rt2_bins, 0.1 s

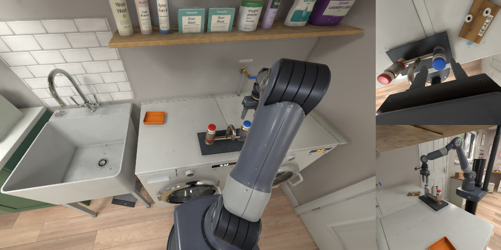R 487 -269 197, 0 0 -100, -5 -100 0, 58. Camera 19 139 722, 66 -11 -75, -17 -99 0

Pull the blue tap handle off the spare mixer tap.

0 125 128 122 128 128 128 121
